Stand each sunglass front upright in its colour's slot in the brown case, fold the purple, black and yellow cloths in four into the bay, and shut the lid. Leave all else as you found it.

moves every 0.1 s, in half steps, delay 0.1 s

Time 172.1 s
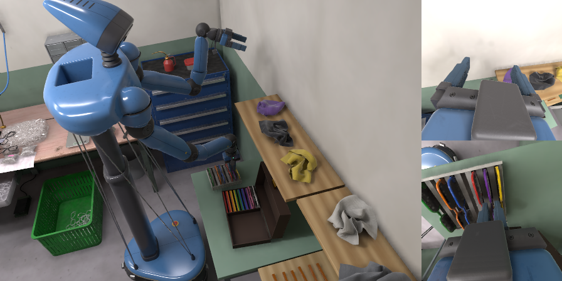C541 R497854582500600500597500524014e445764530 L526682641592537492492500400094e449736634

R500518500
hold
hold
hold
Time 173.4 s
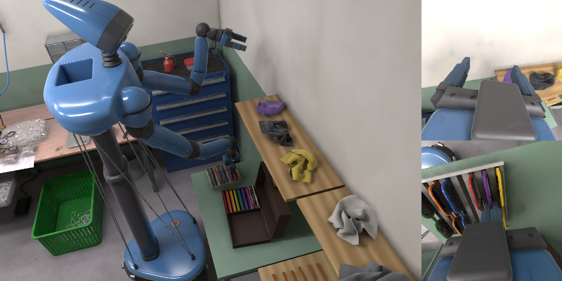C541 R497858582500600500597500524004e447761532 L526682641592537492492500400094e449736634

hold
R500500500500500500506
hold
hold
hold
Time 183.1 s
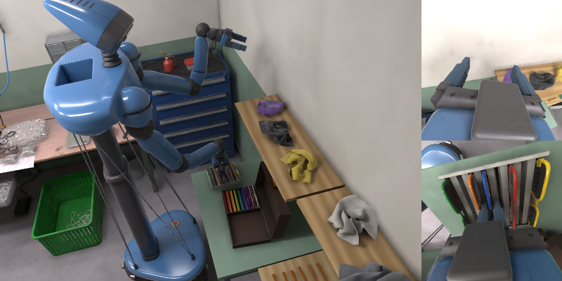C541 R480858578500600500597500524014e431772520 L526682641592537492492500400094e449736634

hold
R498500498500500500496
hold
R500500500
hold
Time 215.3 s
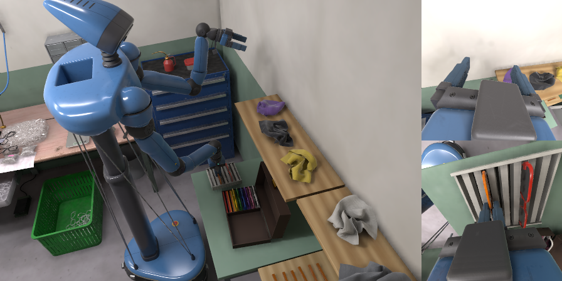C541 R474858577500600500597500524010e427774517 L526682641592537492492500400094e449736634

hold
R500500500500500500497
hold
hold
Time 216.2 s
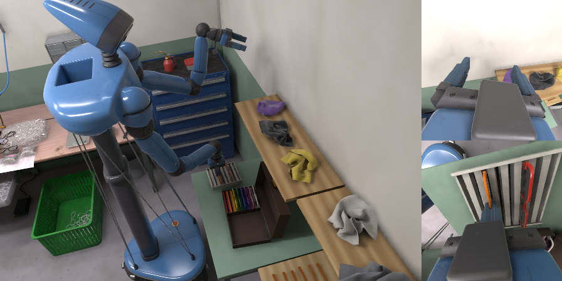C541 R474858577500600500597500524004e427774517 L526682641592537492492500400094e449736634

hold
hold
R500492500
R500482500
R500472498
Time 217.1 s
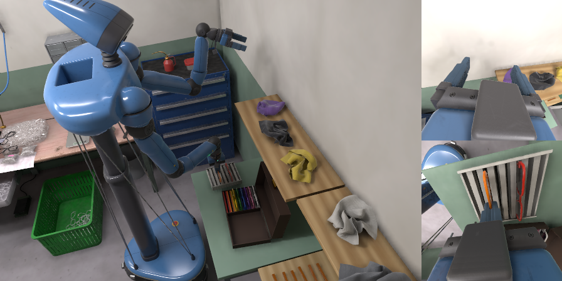C541 R474849577500600501597500524004e426775515 L526682641592537492492500400094e449736634

R506462482
R511472466
R517480450498504500500
R521490438498506500500
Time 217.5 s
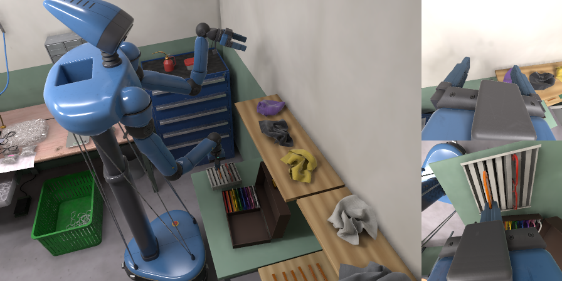C541 R476840571500600500597500524004e423777510 L526682642592537492492500400094e449736634

R523496432500504500500
R525498428500506500500
R527498428500506500500
R527500426498506500500
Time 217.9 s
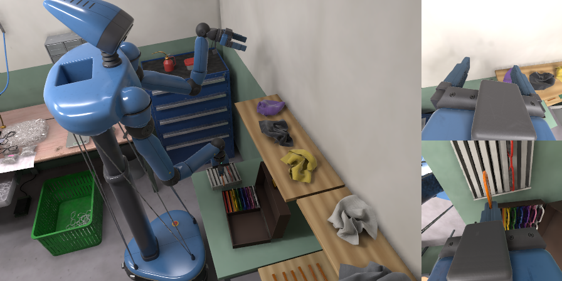C541 R482839555500600501598500519004e421778503 L526682641592537492492500400094e449736634

R525500426498506500500
R525500428500506498500
R523504430500506498500
R521508436498504500500
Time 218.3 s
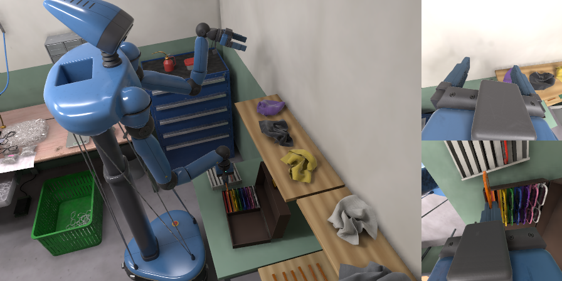C541 R487839541500600501599500515004e418778499 L526682641592537492492500400094e449736634

R519512444498502500500
R515520458
R510528474
R504528488
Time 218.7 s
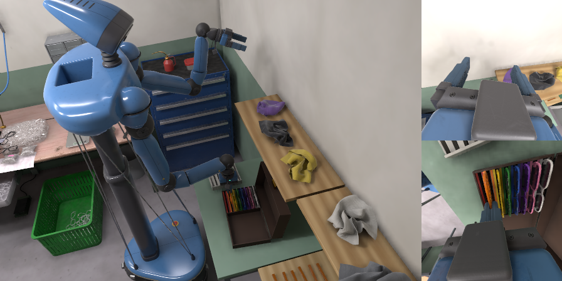C541 R491843528500600500599500513004e418779497 L526682641592537492492500400094e449736634

R502524496
R500522500
R500522500
R500512500
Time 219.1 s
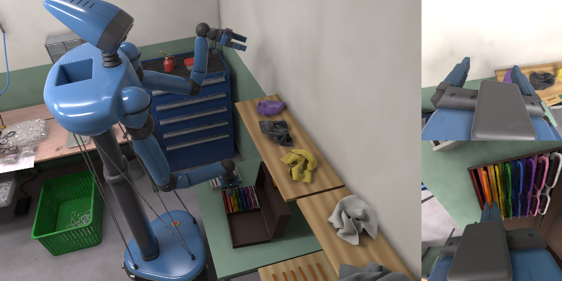C541 R492849527500600500599500513004e419779497 L526682641592537492492500400094e449736634

hold
hold
R498500500
hold
R500504500
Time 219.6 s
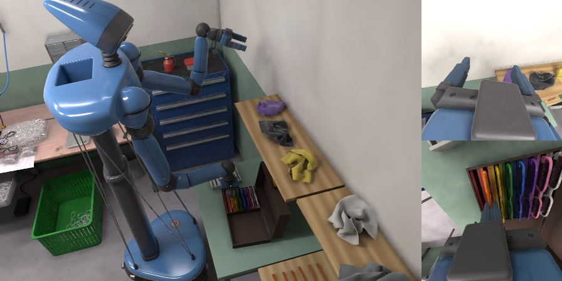C541 R492850527500600500599500513004e418779497 L526682641592537492492500400094e449736634

R500508500
R500510500
R500510500
R500510500
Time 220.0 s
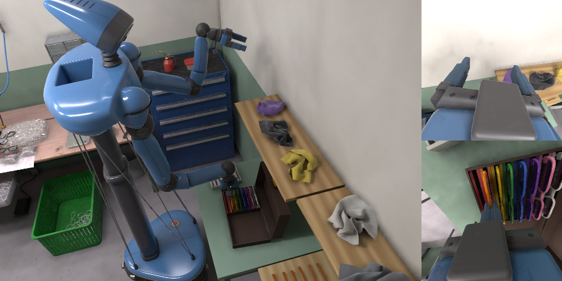C541 R492853527500600500599500513004e419779498 L526682641592537492492500400094e449736634

R500510500
R500510500
R500510500
R500510500
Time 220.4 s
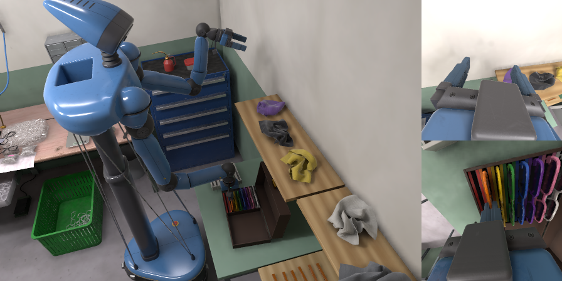C541 R492855527500600500599500513004e419778498 L526682641592537492492500400094e449736634

R500510500
R500512500
R500512500
R498508500
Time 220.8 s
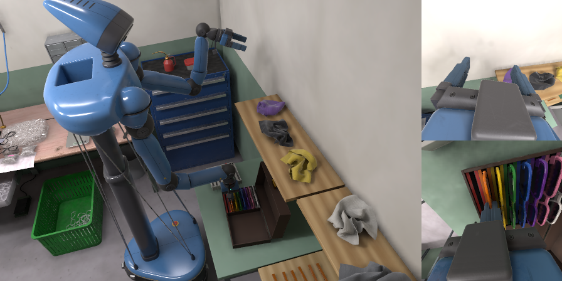C541 R492858527500600500599500513004e420778498 L526682641592537492492500400094e449736634

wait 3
R500500500500500500515
R500500500500500500510
hold
hold
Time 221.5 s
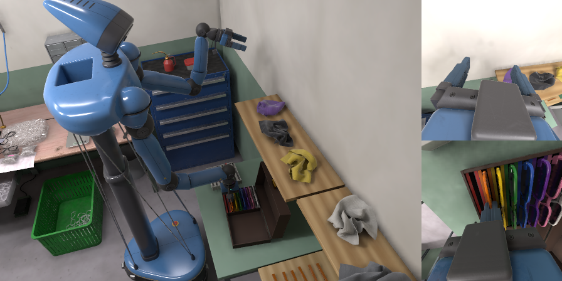C541 R492858527500600500599500513010e420778498 L526682641592537492492500400094e449736634

hold
hold
hold
hold
R500492500
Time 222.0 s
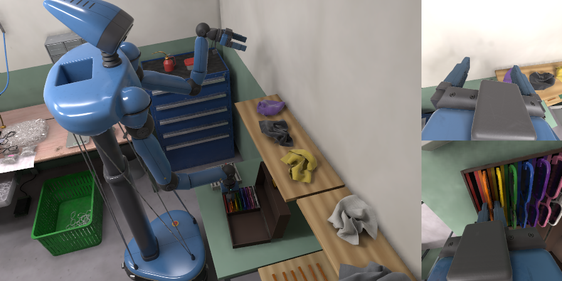C541 R492858527500600500599500513014e420778498 L526682641592537492492500400094e449736634

R500484500
R498474498
R498466500
R500462508
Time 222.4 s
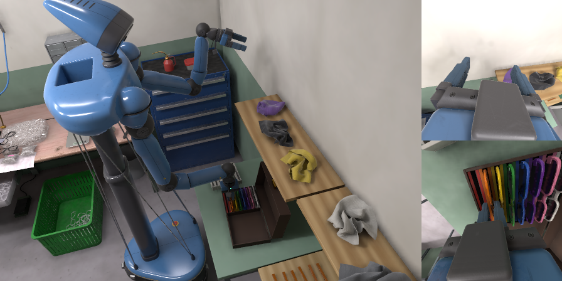C541 R492853527500600500599500513014e419779497 L526682641592537492492500400094e449736634

R500462518
R501466534500498500500
R501474552500496500500
R499484566500496500500
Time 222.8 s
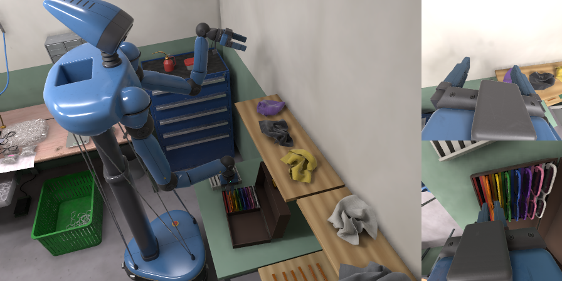C541 R492846533500600500599500514014e419778498 L526682641592537492492500400094e449736634

R499492574500496500500
R499496580500494502500
R497498584500494502500
R497498584502494500500
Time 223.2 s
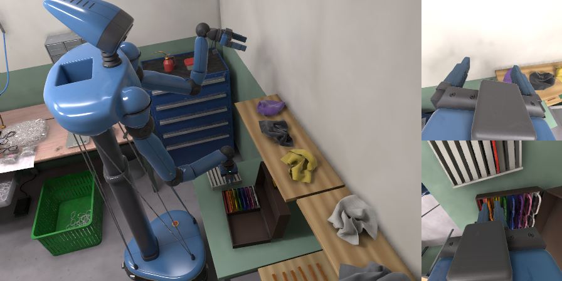C541 R491844550500600499598500518014e425777504 L526682641592537492492500400094e449736634

R499498582502494500500
R499498580502494500500
R499498578500494500500
R499506570
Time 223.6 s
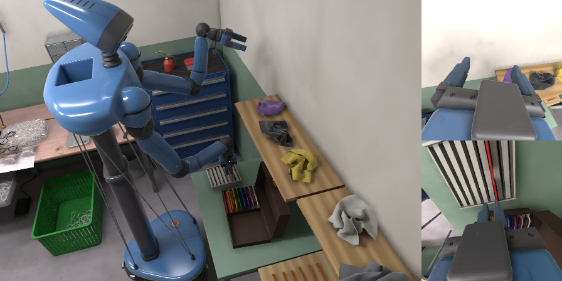C541 R491844570500600499597500523014e434773517 L526682641592537492492500400094e449736634

R499514562502498500500
R499524544
R498530526
R500520510
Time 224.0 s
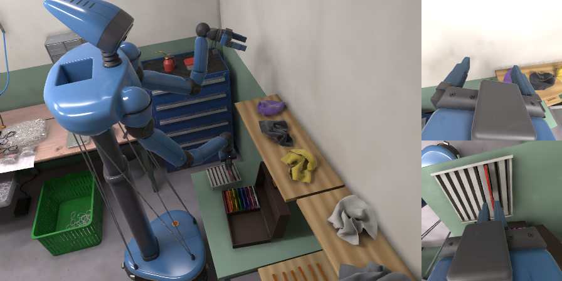C541 R491849580500600500597500524014e438769525 L526682642592537492492500400094e449736634

R500506502
hold
hold
R500508500
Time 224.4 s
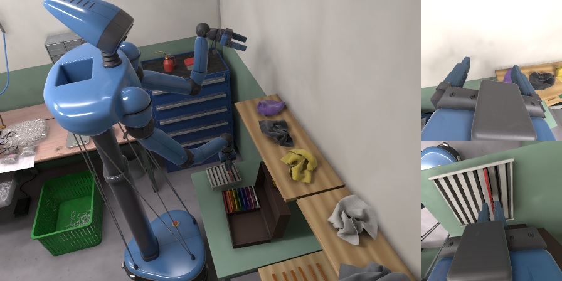C541 R491850581500600500597500524014e439768525 L526682641592537492492500400094e449736634

R500518500
R500526500
R500528500
R500524498
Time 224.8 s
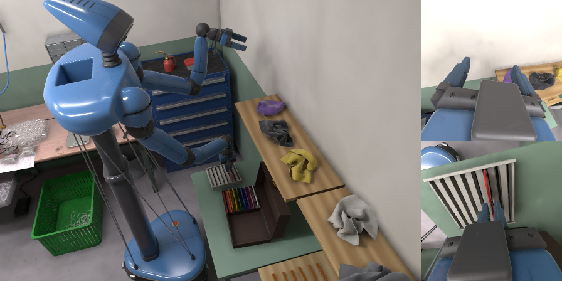C541 R491856581500600500597500524014e440767527 L526682641592537492492500400094e449736634

R500518500
hold
R498502500
hold
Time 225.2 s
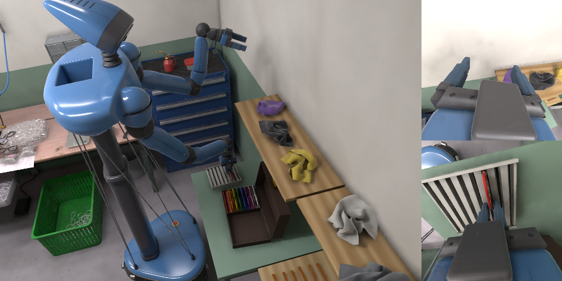C541 R491858581500600500597500524014e441766528 L526682641592537492492500400094e449736634

hold
R500498498500500500496
hold
R500500500
R500500500500500500497
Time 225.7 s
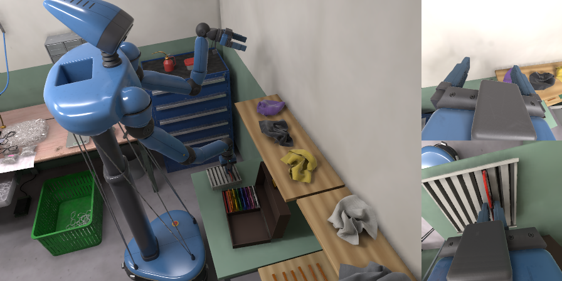C541 R491858581500600500597500524011e441766527 L526682641592537492492500400094e449736634

hold
R500500500500500500497
hold
hold
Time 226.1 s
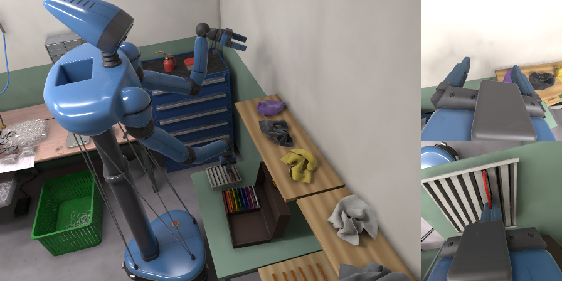C541 R491858581500600500597500524004e441766528 L526682641592537492492500400094e449736634

R500500500500500500506
hold
hold
hold
hold
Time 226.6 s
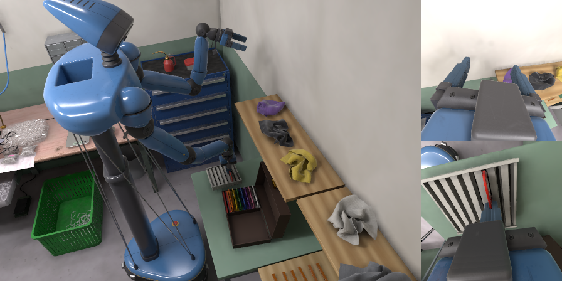C541 R491858581500600500597500524004e441766528 L526682641592537492492500400094e449736634

hold
R500492500
R500482500
R500472500
R500462500
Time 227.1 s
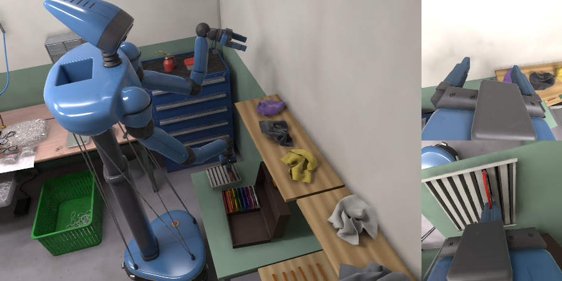C541 R491856581500600500597500524004e440767527 L526682641592537492492500400094e449736634

R498454500
R498450498
R500454490
R498462478
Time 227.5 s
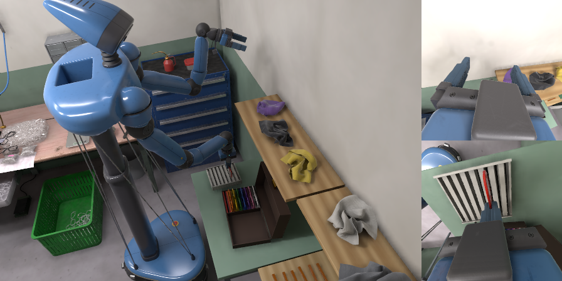C541 R491844580500600500597500524004e437770523 L526682641592537492492500400094e449736634

R495472462500502500500
R495482444500504500500
R493490432498504500500
R493496426498504500500
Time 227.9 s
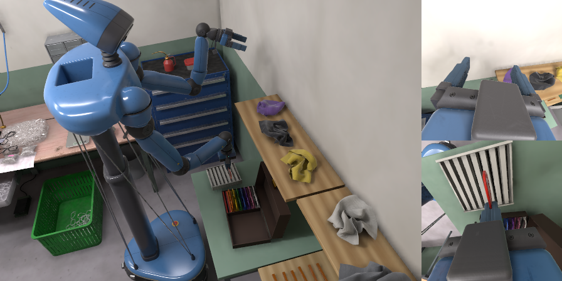C541 R490839569500600500597500522004e431774514 L526682641592537492492500400094e449736634

R493498420500506500500
R493500418500506500500
R491500418498506500500
R491500418498506500500
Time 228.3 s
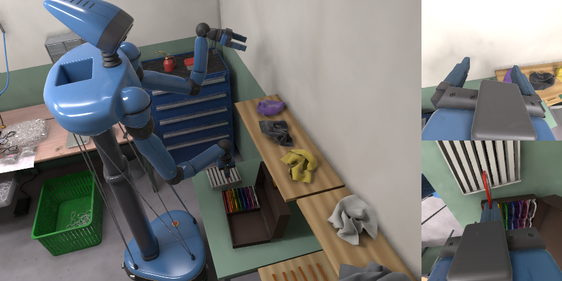C541 R488839551500600500598500518004e423777504 L526682641592537492492500400094e449736634

R493502420500506500500
R493504424500506500500
R493506430
R495512438498502500500
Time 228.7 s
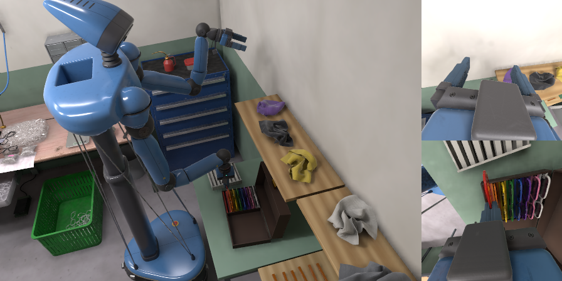C541 R487840535500600501599500514004e417779498 L526682641592537492492500400094e449736634

R497522454
R495528470
R498528486
R500526496
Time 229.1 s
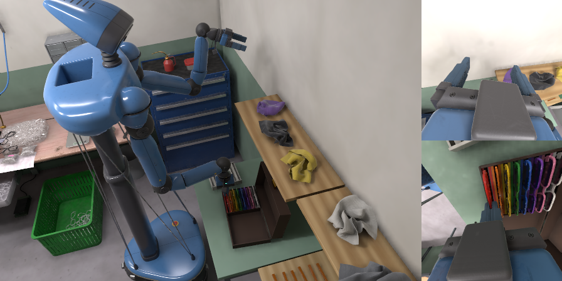C541 R486846526500600500599500514004e413779495 L526682641592537492492500400094e449736634

R500524500
R500520500
R500512500
hold
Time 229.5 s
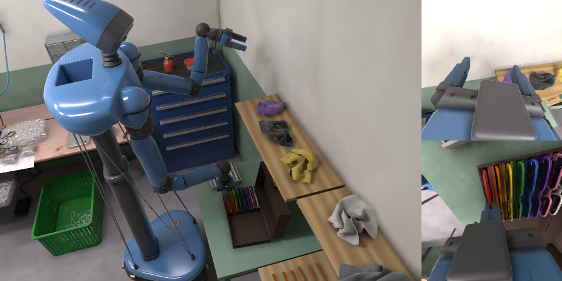C541 R486850526500600500599500514004e413779495 L526682641592537492492500400094e449736634

hold
hold
R498502500
R500506500
R500510500
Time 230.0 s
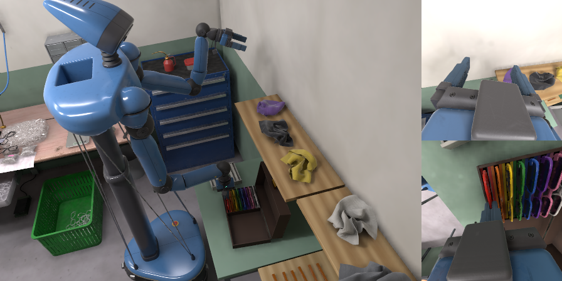C541 R486851526500600500599500514004e413779495 L526682641592537492492500400094e449736634

R500510500
R500510500
R500510500
R500510500
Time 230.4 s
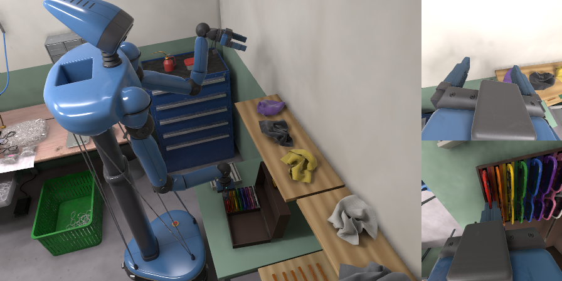C541 R486853526500600500599500514004e414779496 L526682641592537492492500400094e449736634

R500510500
R500510500
R500510500
R498510500
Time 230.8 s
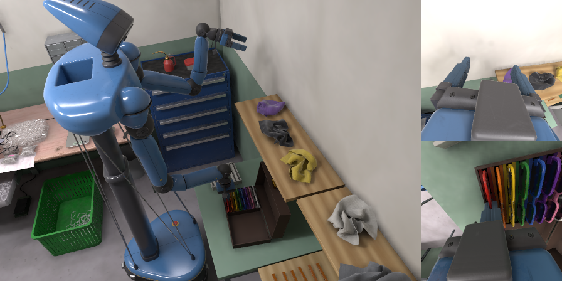C541 R486856526500600500599500514004e415779496 L526682641592537492492500400094e449736634

R498512500
R500510498
R500506498
hold
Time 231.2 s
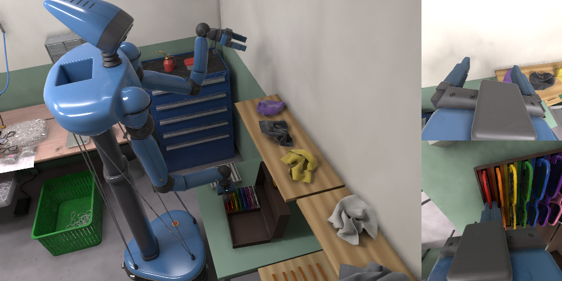C541 R486858526500600500599500514004e415779496 L526682641592537492492500400094e449736634

hold
R500500500500500500515
R500500500500500500510
hold
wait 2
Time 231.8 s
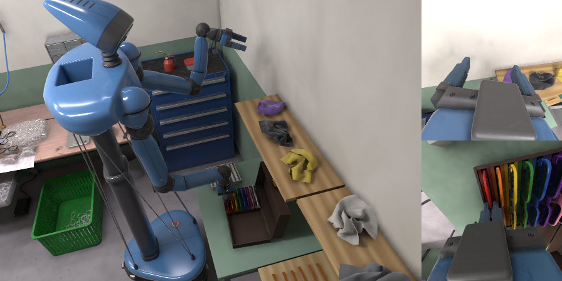C541 R486858526500600500599500514014e415779496 L526682641592537492492500400094e449736634

hold
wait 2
R500496500 L500496500
R500484500e500484500 L500484500e500484500
R498468500e500466500 L498468500e498468500
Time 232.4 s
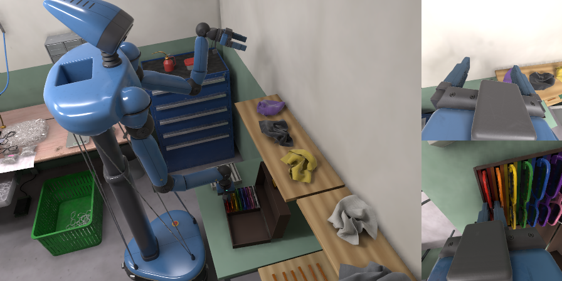C541 R486857526500600500599500514014e415778496 L526681641592537492492500400094e449734634

R498460500e500458500 L498458500e498460500
R498462500e500460500 L498460498e500462500
R500470500e500468500 L498470498e500470498
R500486500 L500486500
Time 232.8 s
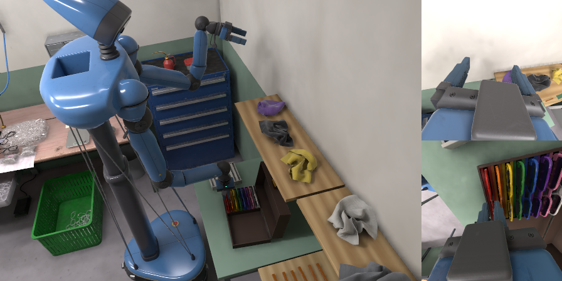C541 R486849526500600500599500514014e415771496 L526673641592537492492500400094e449728634

hold
hold
hold
hold
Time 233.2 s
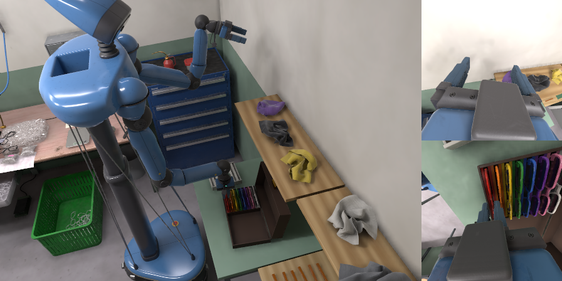C541 R486848526500600500599500514014e415769496 L526672641592537492492500400094e449726634

R498478498500500500504
R498456498500500500503
R500444498502500496500
R502440498502500492504
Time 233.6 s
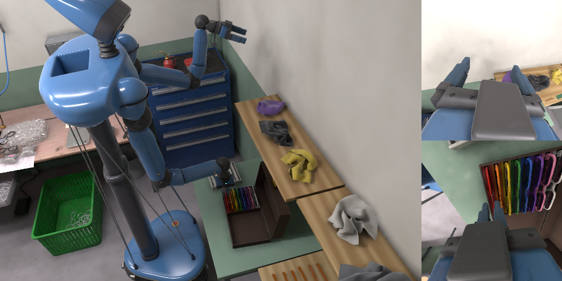C541 R486840526501600501599499514014e412769495 L526672641592537492492500400094e449726634

R504436498502500490500
R504432500504500486506
R506426500504500484500
R508420498504500482508
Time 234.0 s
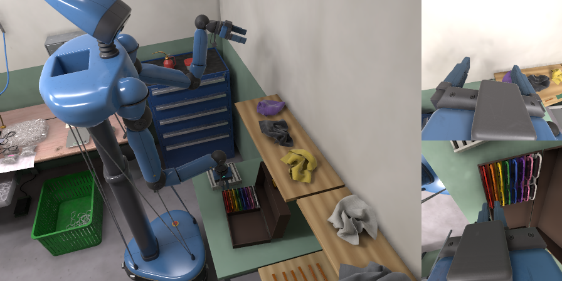C541 R487827526510599503599490513015e408769493 L526672641592537492492500400094e449726634

R510416498504500482500
R512412500504500480503
R514410500504498480500
R516408498506498480500
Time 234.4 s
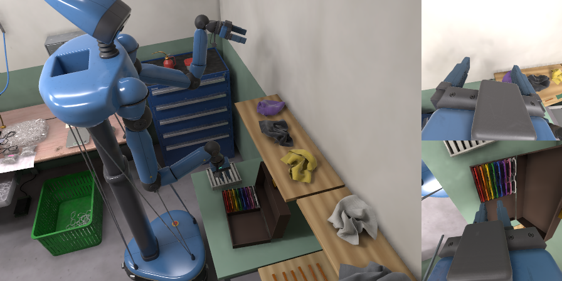C541 R489805525526596506595473513025e403769491 L526672641592537492492500400094e449726634

R518404498506500478500
R520402500506500478505
R524398502506500476500
R526398500506500476500
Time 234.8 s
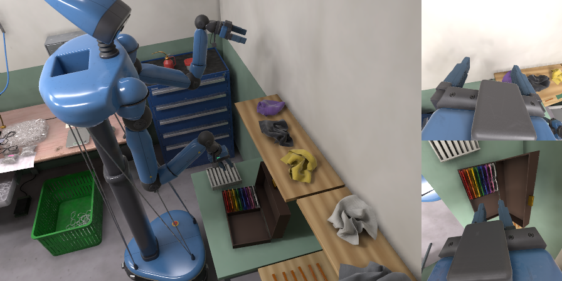C541 R494783525543590511589456512030e404769491 L526672641592537492492500400094e449726634

R528398500506500478500
R534398499504500478505
R538400501504500476500
R542402505506500476500
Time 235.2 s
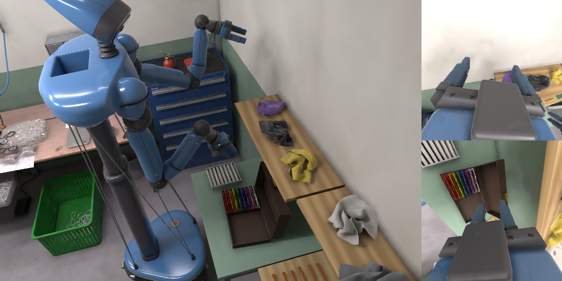C541 R501761525558580514580441510035e414769495 L526672641592537492492500400094e449726634

R548404507506498476500
R552406505506498476504
R554410505506500478500
R554412509506500478503
